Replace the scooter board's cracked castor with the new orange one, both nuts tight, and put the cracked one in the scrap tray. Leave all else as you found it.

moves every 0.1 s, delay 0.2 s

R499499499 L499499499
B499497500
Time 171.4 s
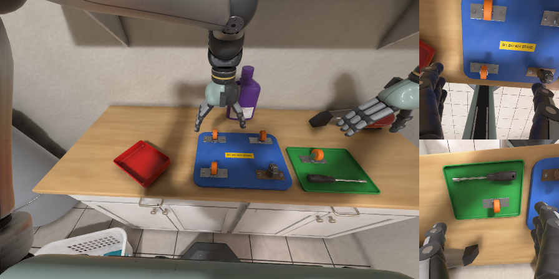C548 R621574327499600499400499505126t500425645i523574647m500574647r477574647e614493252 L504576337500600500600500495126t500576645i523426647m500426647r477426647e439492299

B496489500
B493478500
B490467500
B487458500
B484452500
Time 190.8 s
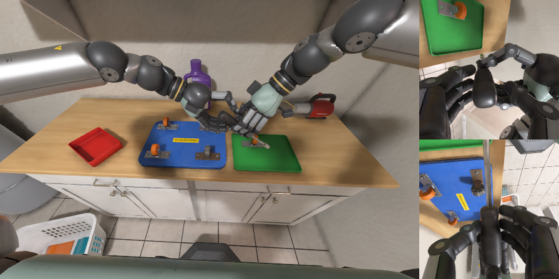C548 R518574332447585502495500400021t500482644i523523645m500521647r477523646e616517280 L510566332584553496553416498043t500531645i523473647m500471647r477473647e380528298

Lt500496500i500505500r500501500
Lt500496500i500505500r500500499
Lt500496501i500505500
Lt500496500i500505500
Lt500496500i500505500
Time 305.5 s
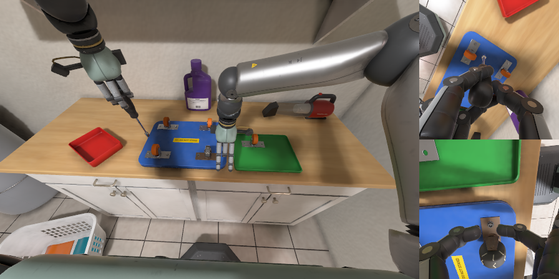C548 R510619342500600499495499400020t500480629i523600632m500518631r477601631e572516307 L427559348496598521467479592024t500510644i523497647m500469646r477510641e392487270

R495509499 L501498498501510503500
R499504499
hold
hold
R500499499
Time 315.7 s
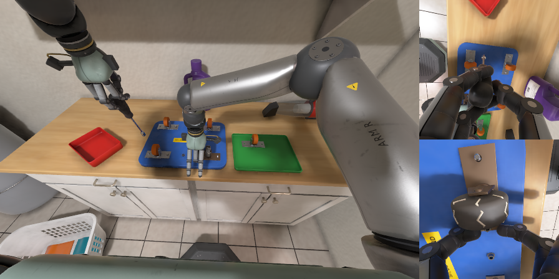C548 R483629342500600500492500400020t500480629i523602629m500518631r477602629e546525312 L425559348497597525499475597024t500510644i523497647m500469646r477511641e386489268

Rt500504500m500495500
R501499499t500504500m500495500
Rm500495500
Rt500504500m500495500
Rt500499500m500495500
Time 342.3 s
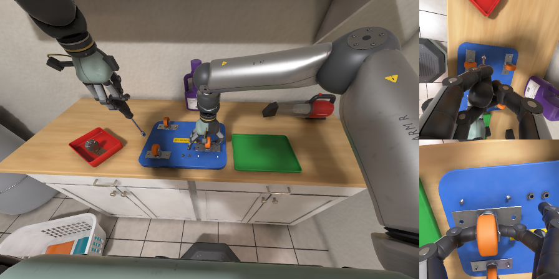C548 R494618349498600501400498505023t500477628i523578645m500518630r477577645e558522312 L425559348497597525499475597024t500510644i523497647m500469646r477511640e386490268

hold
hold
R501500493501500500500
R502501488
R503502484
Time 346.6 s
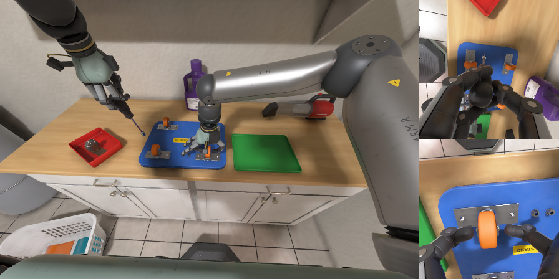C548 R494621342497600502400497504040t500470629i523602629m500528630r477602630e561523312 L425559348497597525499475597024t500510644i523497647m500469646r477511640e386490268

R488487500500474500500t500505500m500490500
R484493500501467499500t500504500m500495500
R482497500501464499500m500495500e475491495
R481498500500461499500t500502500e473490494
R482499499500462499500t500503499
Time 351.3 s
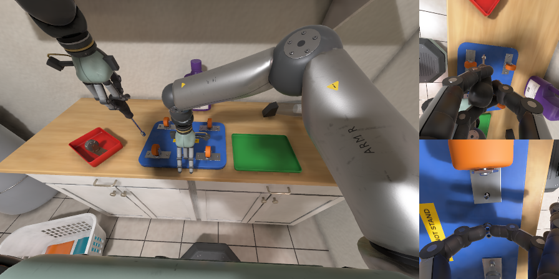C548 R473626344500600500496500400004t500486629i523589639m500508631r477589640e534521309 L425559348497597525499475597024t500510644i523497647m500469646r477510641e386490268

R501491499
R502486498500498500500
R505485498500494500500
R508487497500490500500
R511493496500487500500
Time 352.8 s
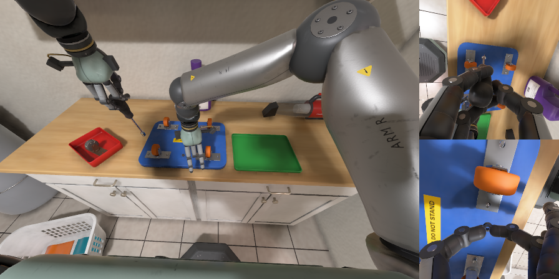C548 R479621342500600499525499403004t500486629i523584643m500508631r477587641e539514307 L425559348497597525499475597024t500510644i523497647m500469646r477511640e386490268

R511510501
R513511501
R510511501
R505508500
R502506499
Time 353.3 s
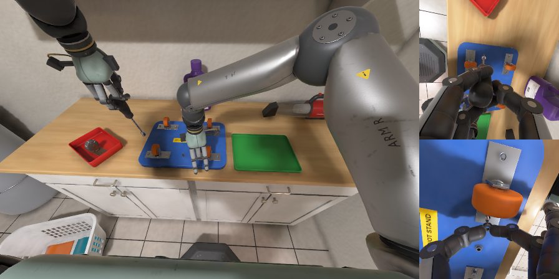C548 R483626343500600499525499403004t500486629i523584643m500508631r477587641e542516308 L425559348497597525499475597024t500510644i523497647m500469646r477511640e386490268

R501504499
R501501499501506500500
R501501499501512500500
R501501499500515500500
R501500499499516500500e500504502
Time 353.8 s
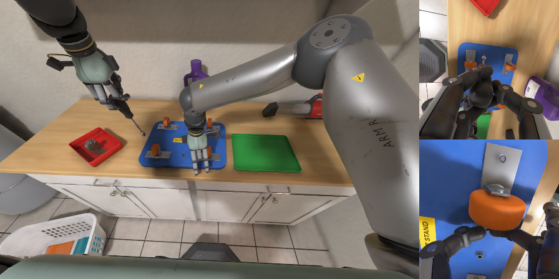C548 R484629343500600500519500402004t500486629i523584643m500508630r477587641e543518310 L425559348497597525499475597024t500510644i523497647m500469646r477511640e386490268

R501500499500517500500
R501500499500518500500
R501500499500518500500
R501500499500517500500
R501500499500515500500
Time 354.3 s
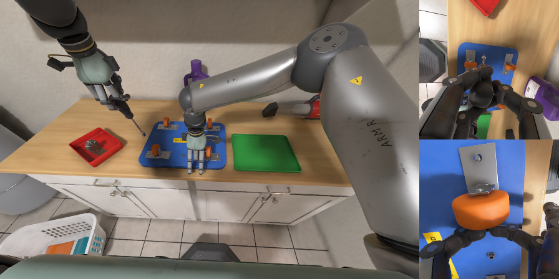C548 R483629343500600500488500401004t500487629i523584643m500508630r477587641e544520311 L425559348497597525499475597024t500510644i523497647m500469646r477511640e386490268

R501500499500513500500t500503499m500496498
R501500499500508500500t500501500m500499500
Rt500499500m500501500
hold
Rt500498500m500501500
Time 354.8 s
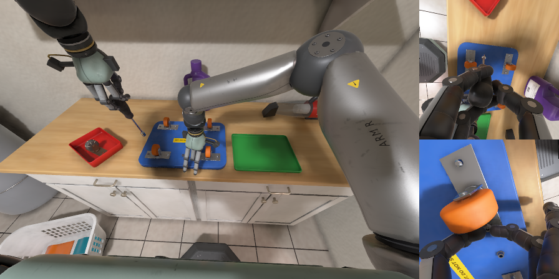C548 R483629343500600500467500406004t500486629i523584643m500508630r477587641e545522312 L425559348497597525499475597024t500510644i523497647m500469646r477511640e386490268

Rt500498500m500502500
Rt500496500m500504500
Rt500494500i500506496m500509500r500505497
Rt500495500i500512492r500510493
Rt500498500i500513491m500505500
Ri500512492
Ri500509493r500504497
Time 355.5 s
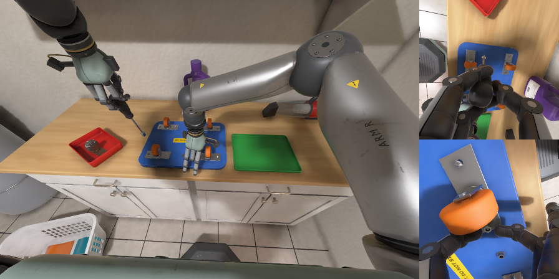C548 R483629343500600500467500406018t500481629i523588640m500516630r477592638e545523312 L425559348497597525499475597024t500510644i523497647m500469646r477511640e386490268

Rr500504497
R501496499r500504497
R500492498500499501500r500504496
R498489498500494501500i500501499r500504496
R495489498500489500500
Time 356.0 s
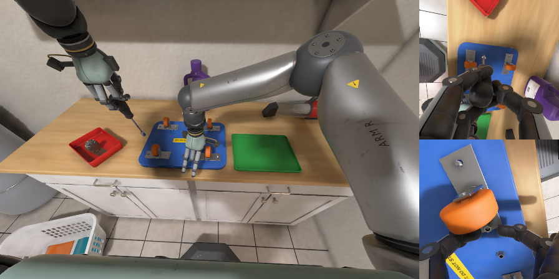C548 R483629343500600500467500406020t500480629i523602630m500518630r477598634e545522311 L425559348497597525499475597024t500510644i523497647m500469646r477511640e386490268

R493489497500486500500r500502498
R492489497500485500500
R493492497500487500500
R496494498501490500500
R499496498
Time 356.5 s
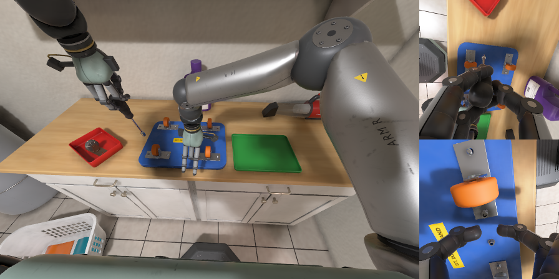C548 R480623342499600499486499401020t500480629i523603629m500518630r477596635e542518310 L425559348497597525499475597024t500510644i523497647m500469646r477511640e386490268

R500498498500498500500
hold
hold
R497498500e493499498
R491496501
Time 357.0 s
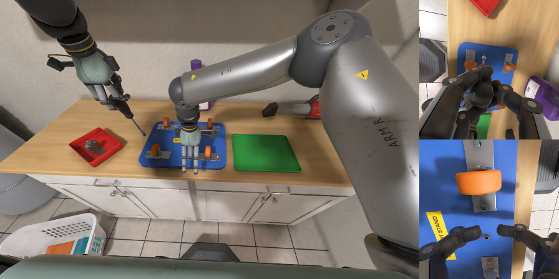C548 R478622342500600500496500400020t500480629i523603629m500518630r477596635e541517309 L425559348497597525499475597024t500510644i523497647m500469646r477511640e386490268

R480496502
R473499503
R475505503
R483511501
R492511500
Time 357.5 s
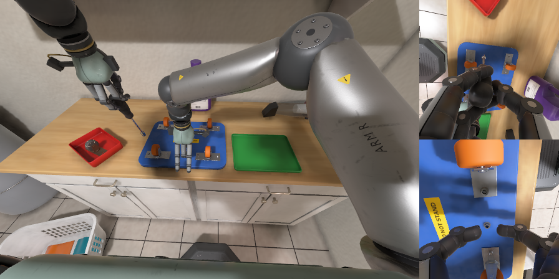C548 R470621343500600500496500400020t500480629i523603629m500518630r477596635e532518307 L425559348497597525499475597024t500510644i523497647m500469646r477511640e386490268

R500508500
R502504499
hold
hold
hold
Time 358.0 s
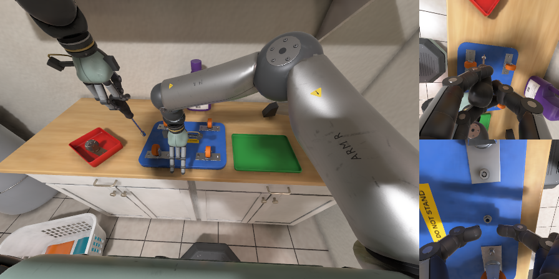C548 R466626344500600500496500400020t500480629i523603629m500518630r477596635e527522307 L425559348497597525499475597024t500510644i523497647m500469646r477511640e386490268

hold
R502502499
R502506499
R502509499500499500500
R501510499
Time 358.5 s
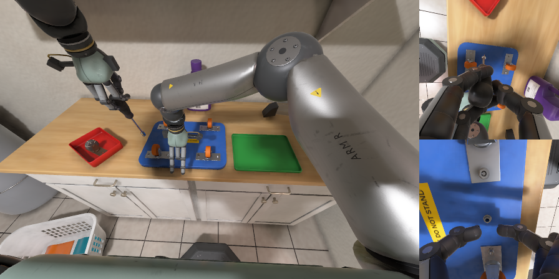C548 R466626344500600500496500400020t500480629i523603629m500518630r477596635e527523307 L425559348497597525499475597024t500510644i523497647m500469646r477511640e386490268

R501508499e499512504
R501505499e500512504
hold
hold
hold
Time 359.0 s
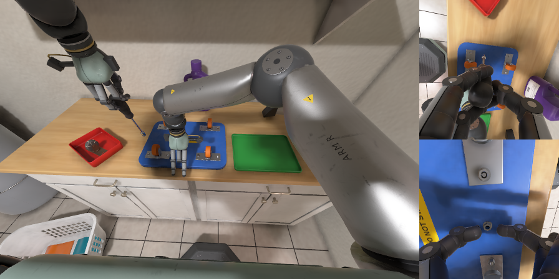C548 R466631344500600500497500400020t500480629i523603629m500518630r477596635e528527309 L425559348497597525499475597024t500510644i523497647m500469646r477511640e386490268

R501499499t500503500m500497500r500507494
Rt500505500m500495500
hold
Rt500504500m500495500
Rt500503500m500495500
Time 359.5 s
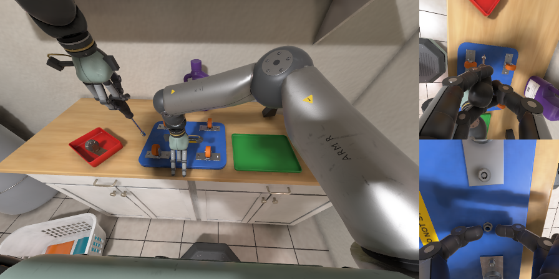C548 R466631344500600500497500400014t500483629i523603629m500515630r477599632e527527309 L425559348497597525499475597024t500510644i523497647m500469646r477511640e386490268

Rt500503500m500495500
Rt500504500m500495500
Rt500504500m500495500
Rt500501499i500499501m500498499
Rt500502497i500494505m500495496r500498501
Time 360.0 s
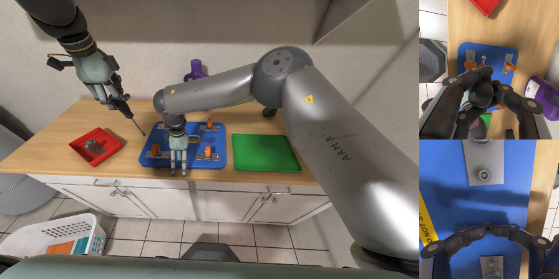C548 R466631344500600500497500400005t500487630i523603629m500509631r477601631e527527309 L425559348497597525499475597024t500510644i523497647m500469646r477511640e386490268

R501499499r500495504
R501496499t500504498i500494505m500494497r500494505
R501491499i500494505r500497503
R501487498i500493505r500498501
R501488498
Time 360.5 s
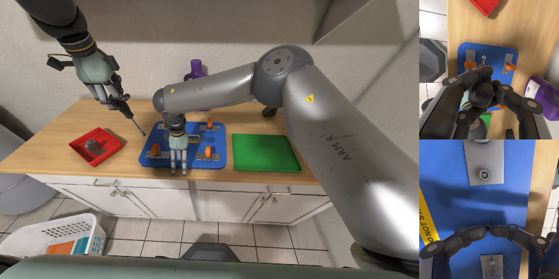C548 R466630344500600500497500400004t500487629i523596634m500509630r477593637e528527309 L425559348497597525499475597024t500510644i523497647m500469646r477511640e386490268

Ri500494504r500497502
Ri500494504r500495503
hold
hold
R501490499r500496502
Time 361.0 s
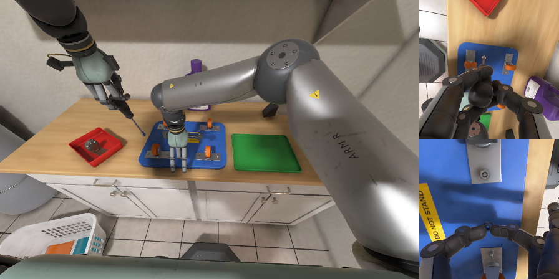C548 R466626344500600500497500400004t500487629i523587641m500509631r477589640e528524308 L425559348497597525499475597024t500510644i523497647m500469646r477511640e386490268

R502481498
R506470498500499500500
R512465498500497500500r500497501
R525473498500495500500
R539486496500492500500
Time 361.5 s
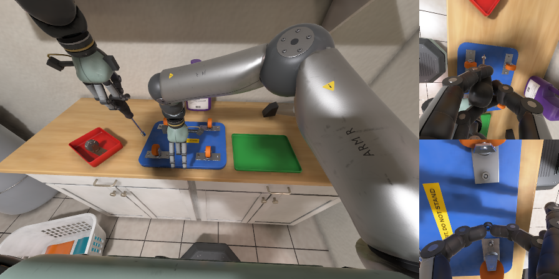C548 R467617344500600500498500400004t500487629i523585642m500509631r477584642e530520307 L425559348497597525499475597024t500510644i523497647m500469646r477511640e386490268

R548493496500490500500
R553497497500490500500e544487499
R552500496499490500500e543489497 Lr500499501
R549501496499490500500e539492496
R539506497500492500500
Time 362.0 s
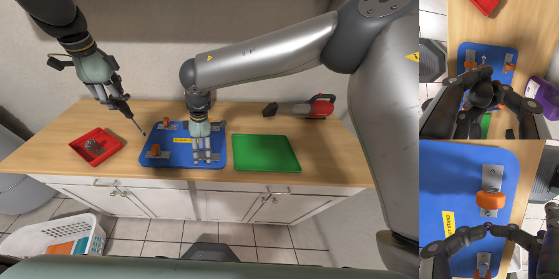C548 R490611343499600500514500401004t500487629i523585642m500509631r477582643e549510306 L425559348497597525499475597024t500510644i523497647m500469646r477511640e386489268

R527513497500494500500
R515519498
R505521499 Lr500501499
R501517499
R500511499
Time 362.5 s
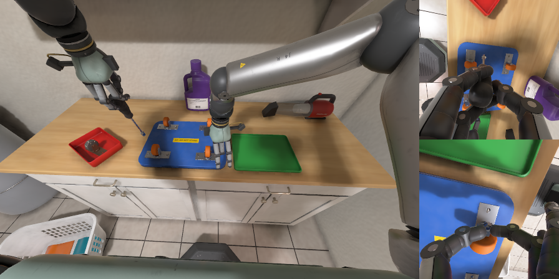C548 R505618342499600499525500403004t500487629i523585642m500509631r477582643e564510306 L425559348497597525499475597024t500510644i523497647m500469646r477510641e386490268

R501505499
hold
R501499499
hold
hold
hold
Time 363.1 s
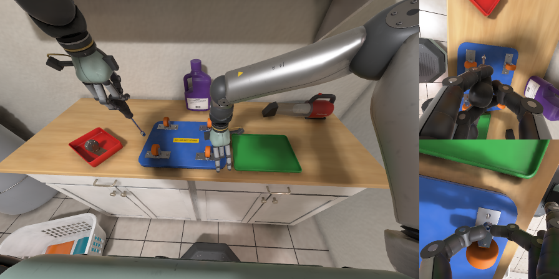C548 R505622342499600499525500403004t500487629i523585642m500509631r477582643e564513308 L425559348497597525499475597024t500510644i523497647m500469646r477511640e386490268

R501502499
R501506499
R501509499
R502510499
R501509499
R501506499
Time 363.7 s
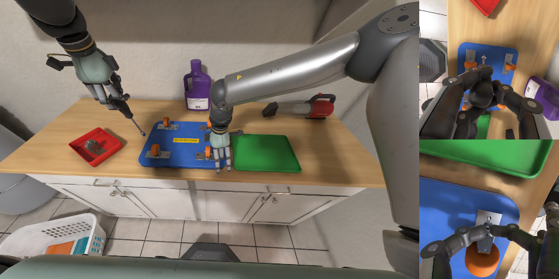C548 R505626342499600499525500403004t500487629i523585642m500509631r477582643e563515308 L425559348497597525499475597024t500510644i523497647m500469646r477511640e386490268

R501504498
R501503498
R501501499500506500500
R501501499500512500500
R501501499500515500500
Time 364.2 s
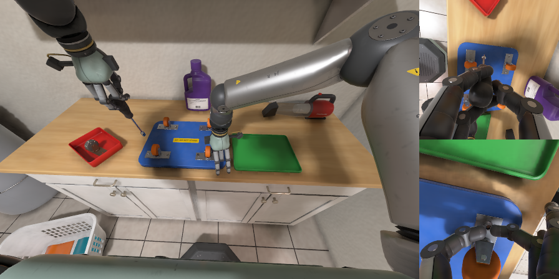C548 R505628342499600500524500403004t500487629i523585642m500509631r477582643e563517310 L425559348497597525499475597024t500510644i523497647m500469646r477511640e386490268

R501500499500516500500
R501500499500517500500
R501500499500518500500e500504502
R501500499500518500500
R501500499500517500500
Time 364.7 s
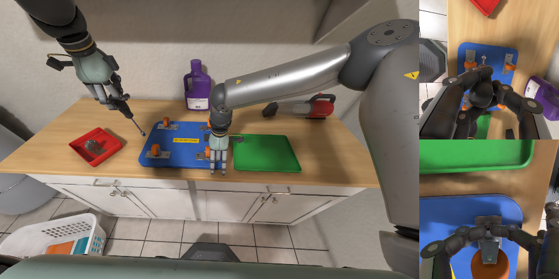C548 R505628342500600500495500400004t500487629i523585642m500509631r477582643e565519310 L425559348497597525499475597024t500510644i523497647m500469646r477511640e386490268

R501500499500516500500
R501500499500514500500t500503499m500495498
R501500499500508500500t500501499m500498499
Rt500499500m500501500
hold
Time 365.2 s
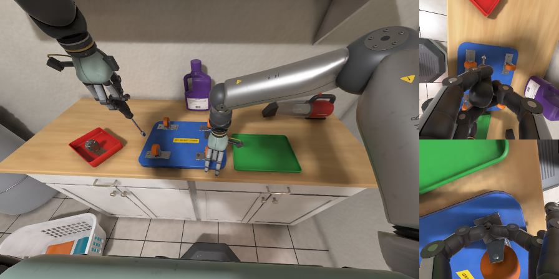C548 R505629342500600500467500406004t500487629i523585642m500509631r477582643e565521311 L425559348497597525499475597024t500510644i523497647m500469646r477511640e386490268

Rt500498500m500502500
hold
Rt500496500m500504500
Rt500494500i500508494m500507500r500510495
Ri500511492m500507500r500515491
Rt500497500i500512491r500516490
Ri500510493r500511492
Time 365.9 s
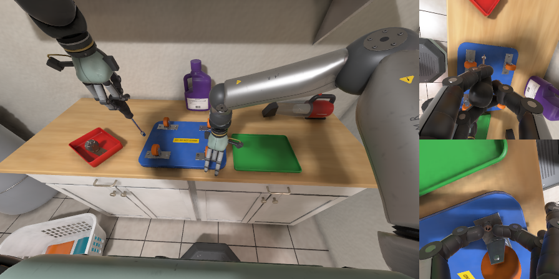C548 R505629342500600500466500406012t500483629i523586641m500513631r477584642e565522311 L425559348497597525499475597024t500510644i523497647m500469646r477511640e386490268

Ri500507495r500507494
Ri500504496
R501498499500498500500r500502498
R501495499500494500500i500501499r500504496
R501492498500490500500r500504496
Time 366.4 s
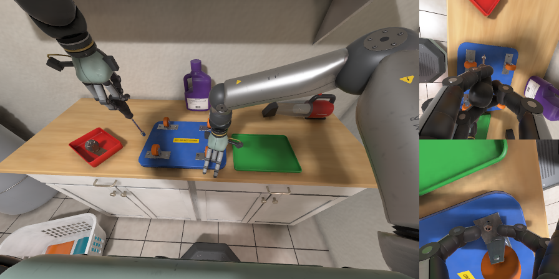C548 R505629342500600500466500406020t500480629i523602630m500518631r477600632e565522311 L425559348497597525499475597024t500510644i523497647m500469646r477511640e386490268

R501490498500487500500i500503498
R501489499500486501500i500504496r500504496
R501489499500487501500i500502498r500504496
R501492499500491500500e497491496
R501495499500494500500
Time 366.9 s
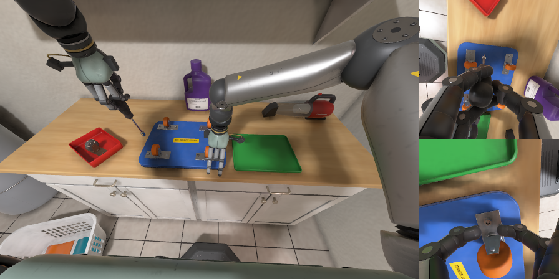C548 R505625342499600500485500401020t500480629i523601631m500518631r477599632e566518310 L425559348497597525499475597024t500510644i523497647m500469646r477511640e386490268

R500497499500497500500
hold
hold
hold
R508495498 L508498500498500500500
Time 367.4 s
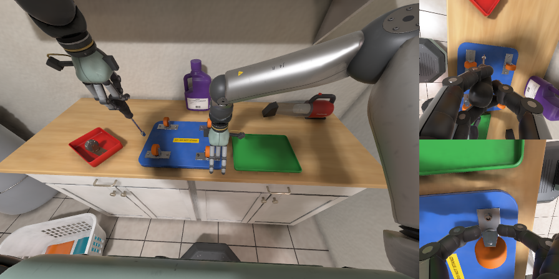C548 R505622342499600500495500400020t500480629i523602629m500518631r477599632e565515308 L425559348497597525499475597024t500510644i523497647m500469646r477511640e386490268

R517490498 L517498501497497500500
R530484498 L528497500496483497500
R541481497 L536497498496467494500
R547480497 L541498496496460494500e531494523
R550482497 L543499495496458494500e537489518
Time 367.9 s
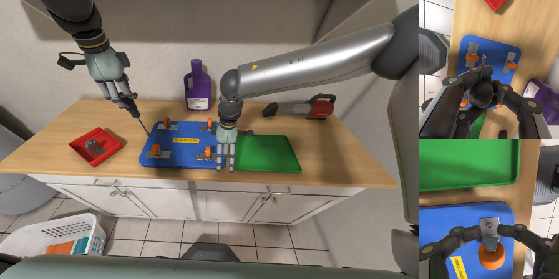C548 R514618341499600500495500400020t500480629i523602629m500518631r477599632e571513306 L433558348496598520481480596024t500510644i523497647m500469646r477511640e392488272

R551485496 L542499495496458494500e537491516
R552487496 L542498494496458495500e538492514
R550487497e536500479 L543499494496458495500e538493513
R547488498e534505482 L543499494496458496500e537496512
R536491497e524505486 L543499493496458497500e537497511
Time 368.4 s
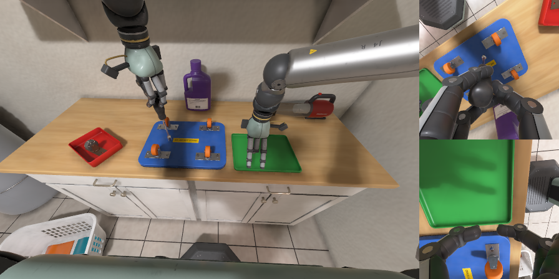C548 R541609340499600500495500400020t500480629i523602629m500518631r477599632e592508295 L455558346494600508417491555024t500510644i523497647m500469646r477511640e410483281

R523494498 L542501493496458497500e534500512
R510496499 L535508495496457498500e526505514
R502498499 L525516497496457498500e515511518
L514527497498457498500e499515519
L505533496500458499500e486519520
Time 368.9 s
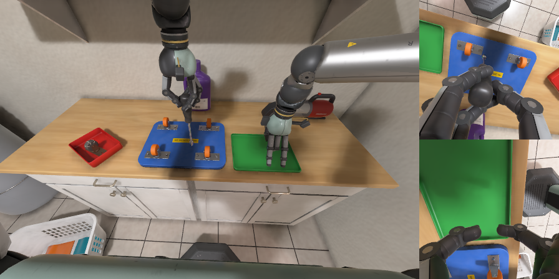C548 R555606340499600499495499400020t500480629i523602629m500518631r477599632e603509287 L476561343496600496402496480024t500510644i523497647m500469646r477511640e427482287

L502528495500458499500e482521520
L501518495500460499500e485518517
L500508496500475500500
L500502497
hold
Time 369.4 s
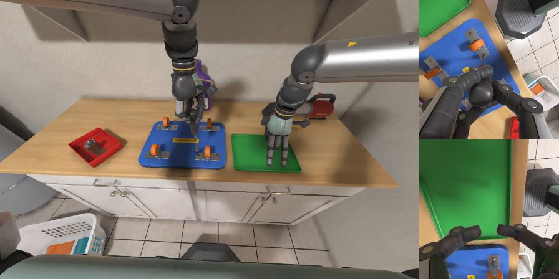C548 R555606339500600499495499400020t500480629i523602629m500518631r477599632e604509287 L480574341501600494442496419024t500510644i523497647m500469646r477511640e422491296

L500499499501500499500
hold
L499499499500500500500
hold
hold
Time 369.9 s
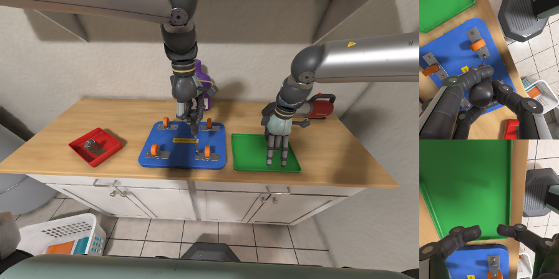C548 R555606339499600499495499400020t500480629i523602629m500518631r477599632e604509287 L480575342502600495444497417024t500510644i523497647m500469646r477511640e421492297

hold
hold
R498499499 L498499498
L497499498
R498499499
hold
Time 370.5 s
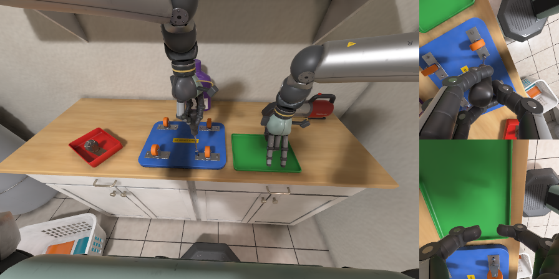C548 R554606339499600499495499400020t500480629i523602629m500518631r477599632e603509287 L480575341502600494444496417024t500510644i523497647m500469646r477511640e421492297

L499499499
hold
L501500499
L503501499
L503501498
hold
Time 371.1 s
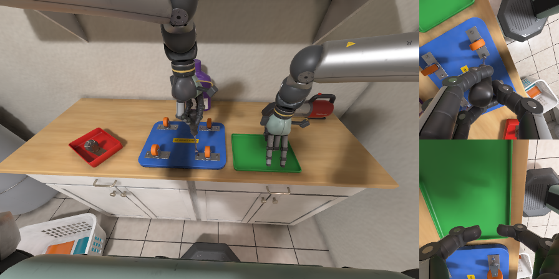C548 R554606340499600499495499400020t500480629i523602629m500518631r477599632e603509287 L480575341502600494444496417024t500510644i523497647m500469646r477511640e421492297

L500500499
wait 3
L500500499
hold
L500501499
L499503499
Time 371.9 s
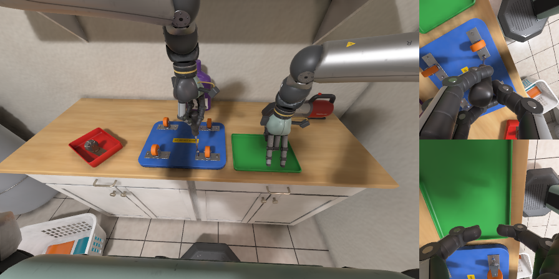C548 R554606339499600499495499400020t500480629i523602629m500518631r477599632e603509287 L481576342502600494444496417024t500510644i523497647m500469646r477511640e421492297

L499504498501502500500
L498503499501511500500
L497503500500523500500
L497503502499538500500e512493496
L497503503500551500500
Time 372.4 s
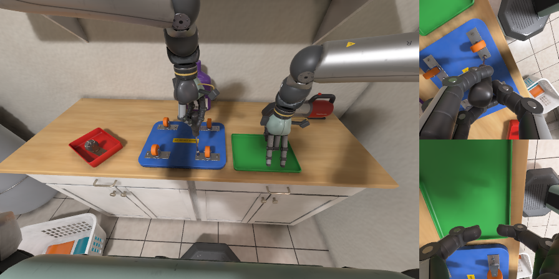C548 R554606340499600499495499400020t500480629i523602629m500518631r477599632e603509288 L481576342501600496439497421024t500510644i523497647m500469646r477511640e421493298

L497503503500556501500i500501500r500499501
L497503504500557501500e519490491
L499503504500557500500
L499503504500558500500e511498498
L501503503500559501500e507502503
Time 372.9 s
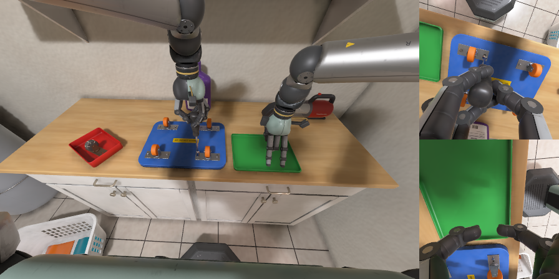C548 R554606340499600499495499400020t500480629i523602629m500518631r477599632e603509288 L480576344497600496400497499024t500510644i523497647m500469646r477511640e428487293

L501503503500558501500e505502504
L502503502500558501500
L503503500500558500500e502501501
L504503499500558500500
L504503499500559500500e498502502
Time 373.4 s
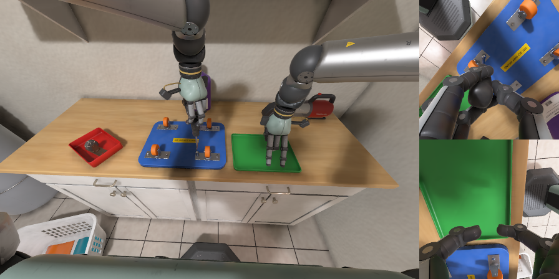C548 R554606340499600499495499400020t500480629i523602629m500518631r477599632e603509288 L482576346495600501451497587024t500510644i523497647m500469646r477511641e432485291

L503503498501559501500e497501501
L502503497501557500500e495502502
L502503495500557500500e493502501
L502503495500557500500e493502501
L501503494501557500500i500499500r500500499e493501501
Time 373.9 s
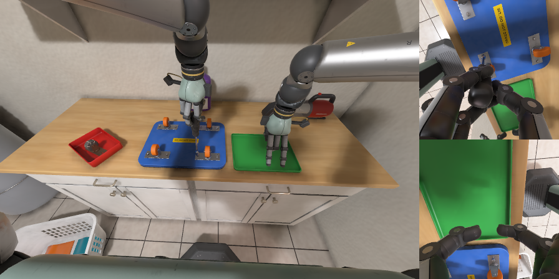C548 R554606340499600499495499400020t500480629i523602629m500518631r477599632e603509288 L484576346498600505554497584024t500510644i523497647m500469646r477511641e430485291

L500503494500558500500e493501501
L499503494500558500500e492503503
L497503494500559500500e493502501
L496503494500557500500e498498496
L496503494500557500500e502494493
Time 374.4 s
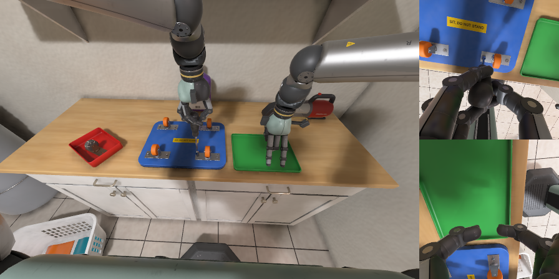C548 R554606340499600499495499400020t500480629i523602629m500518631r477599632e603509288 L485577344503600504600497493024t500510644i523497647m500469646r477511640e426485290

L495503494500558500500e506493492
L494503495499554500500i500501500r500499502e507494493
L496501497e505498497
L498499499500503500500
L499498499
